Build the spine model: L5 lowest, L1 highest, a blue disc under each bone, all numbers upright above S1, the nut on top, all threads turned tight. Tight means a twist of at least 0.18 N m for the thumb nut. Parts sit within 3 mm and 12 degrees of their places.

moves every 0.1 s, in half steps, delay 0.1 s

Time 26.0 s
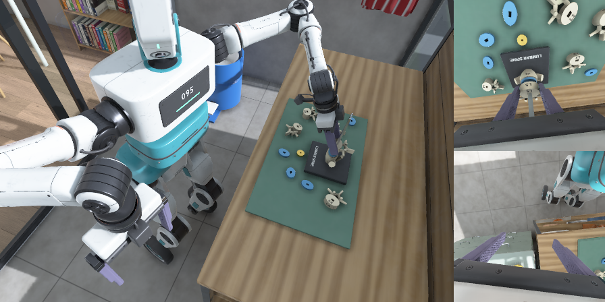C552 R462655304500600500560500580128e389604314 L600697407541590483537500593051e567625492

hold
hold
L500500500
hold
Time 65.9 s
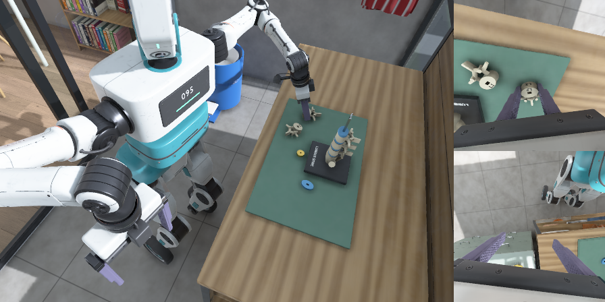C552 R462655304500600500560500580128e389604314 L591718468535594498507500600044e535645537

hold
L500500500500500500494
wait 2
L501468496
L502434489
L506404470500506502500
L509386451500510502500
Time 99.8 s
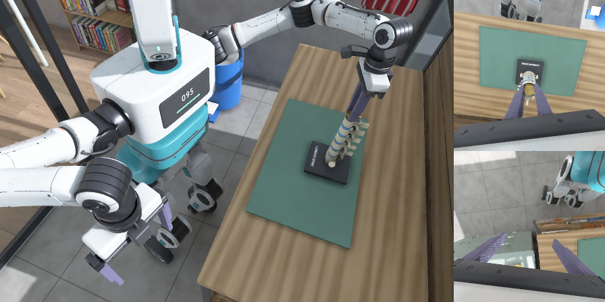C552 R462655304500600500560500580128e389605315 L600658407500600500522500597025e565610471

L500502500500618502500
L500502500500618500500
L500502500500616500500e504508499
L500502500500616500500
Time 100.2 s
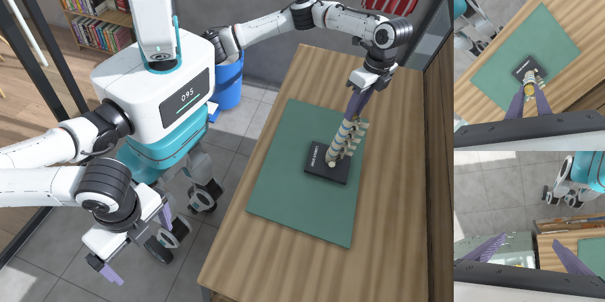C552 R462655304500600500560500580128e389605315 L600658407500600500590500545025e566612471

L500502500500618500500
L500502500500618500500e504508499
L500502500500618500500
L500502500500618500500e502504500
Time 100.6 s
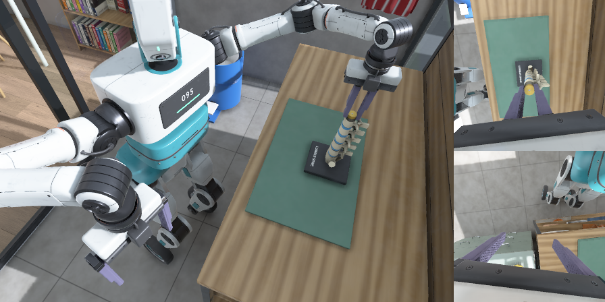C552 R462655304500600500560500580128e389605315 L600658407500600500592500460025e567614471

L500502500500618500500
L500502500500618500500
L500502500500616500500e503506497
L500502500500616500500
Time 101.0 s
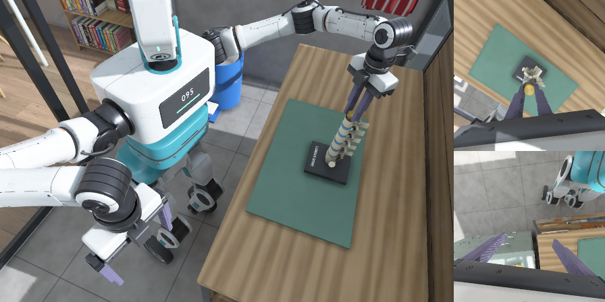C552 R462655304500600500560500580128e389605315 L600658407500600500527500404025e567616470

L500502500500616500500
L500502500500598500500e502502500
L500502500500574500500
L500502500500542500500
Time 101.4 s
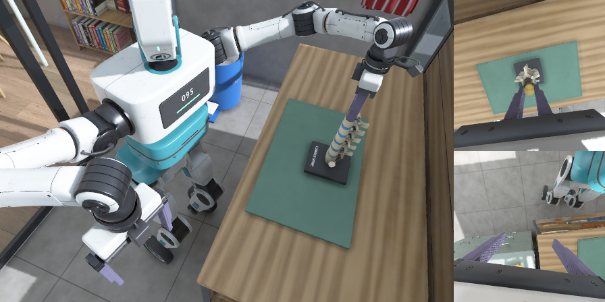C552 R462655304500600500560500580128e389605315 L600658407500600500449500414025e568617470

L500502500500516500500
hold
hold
L500502500500500500511
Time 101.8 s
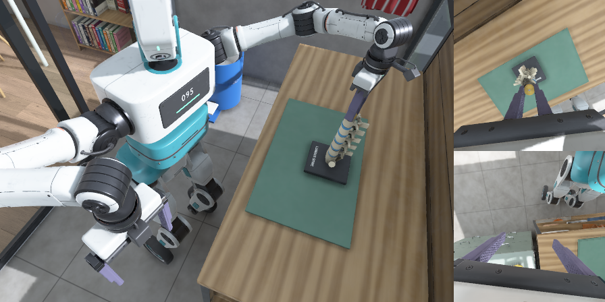C552 R462655304500600500560500580128e389605315 L600658407500600500433500426025e568617470

hold
hold
hold
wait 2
L500498500500480500500
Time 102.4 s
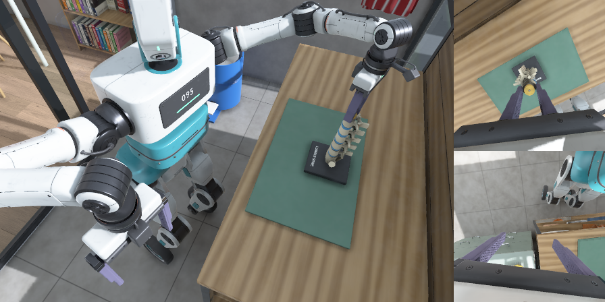C552 R462655304500600500560500580128e389605315 L600659407500600500433500426036e568617470

L500498500500436500500
L500500500500400500500e496490501
L500500500500386500500
L500498500500382500500
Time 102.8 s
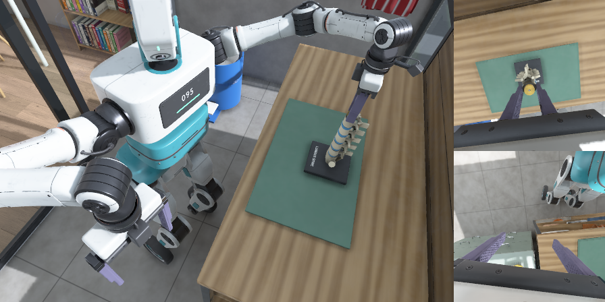C552 R462655304500600500560500580128e389605315 L600658407500600500469500405036e568616471

L500500500500382500500
L500502500500382500500e498488498
L500500500500382500500
L500498500500382500500
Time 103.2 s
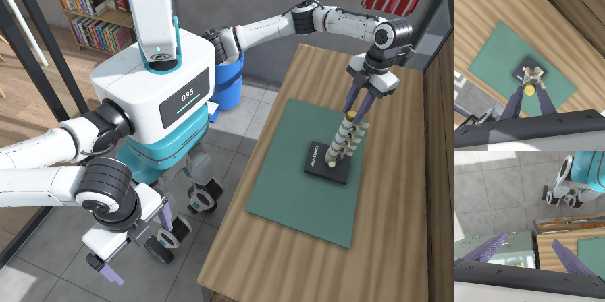C552 R462655304500600500560500580128e389605315 L600659408500600500554500416036e567615471

L500500500500384500500e498492498
L500502500500384500500
L500500498500382500500
L500500500500382502500e496488499
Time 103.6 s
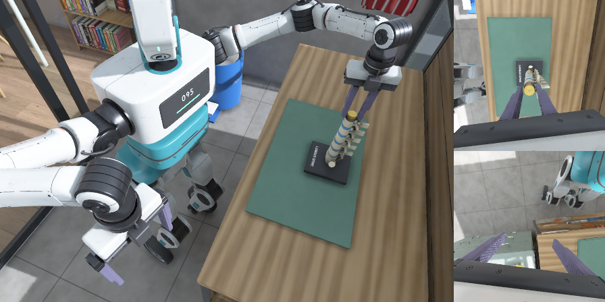C552 R462655304500600500560500580128e389605315 L600658407500600500599500487036e566613471

L500500500500382502500
L500498500500382500500
L500500500500384500500e494490501
L500500500500384500500
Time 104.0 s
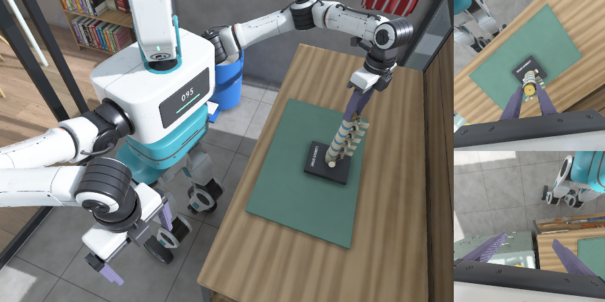C552 R462655304500600500560500580128e389605315 L600658407500600500573500569036e566611471

L500500500500382500500
L500500500500382500500e496488501
L500500500500382500500
L500500500500384500500
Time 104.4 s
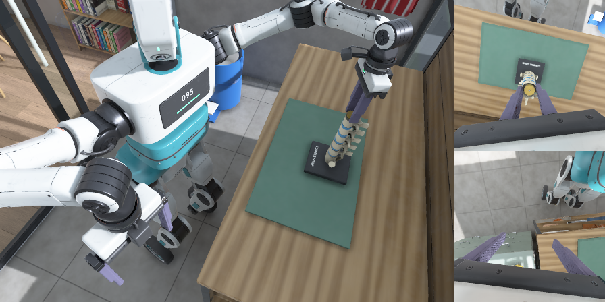C552 R462655304500600500560500580128e389605315 L600658407500600500493500600036e565609471

L500502500500384500500e492488502
L500500500500382500500
L500498500500382500500
L500500500500392500500e492488502
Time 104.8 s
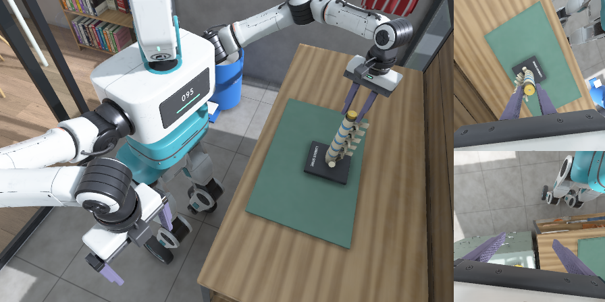C552 R462655304500600500560500580128e389605315 L600658407500600500419500559036e563607471

L500500500500414500500
L500498500500442500479
L500500500500472498500
hold
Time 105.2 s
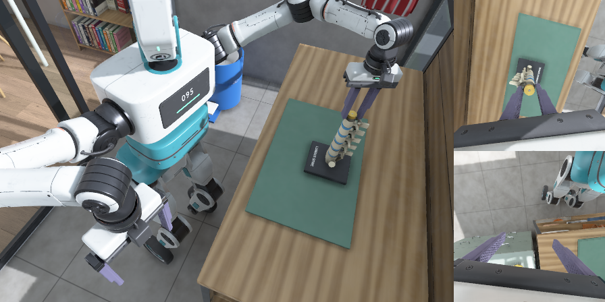C552 R462655304500600500560500580128e389605315 L600658407500600500400500498036e562605471

hold
hold
hold
L500500500500518500500
L500500500500564500500
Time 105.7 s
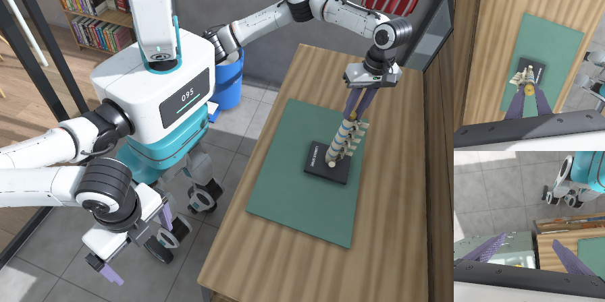C552 R462655304500600500560500580128e389605315 L600658407500600500400500494025e562605471

L500500500500602500500e504510501
L500500500500616500500
L500500500500616500500
L500500500500616500500e506508499
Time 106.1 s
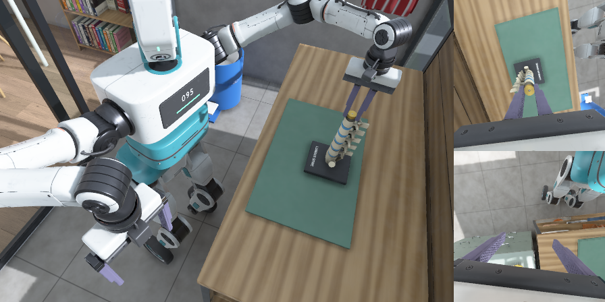C552 R462655304500600500560500580128e389605315 L600658407500600500417500556025e563607471

L500500500500618500500
L500500500500618500500
L500500500500618500500e505508497
L500500500500618500500
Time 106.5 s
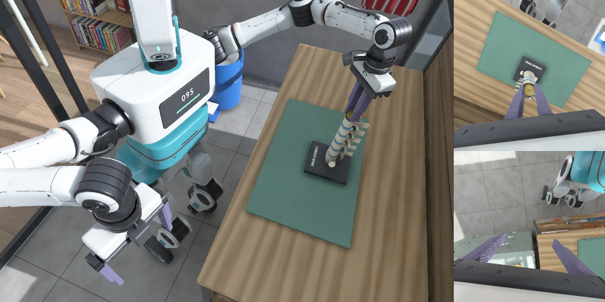C552 R462655304500600500560500580128e389605315 L600658407500600500490500599025e565609471

L500500500500618500500
L500500500500616500500e503508497
L500500500500616500500
L500500500500618500500
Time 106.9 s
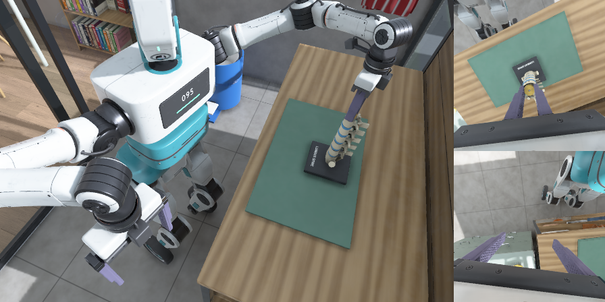C552 R462655304500600500560500580128e389605315 L600658407500600500570500572025e566611471

L500502500500618500500e503506497
L500502500500618500500
L500502500500618500500
L500502500500618500500e502506502
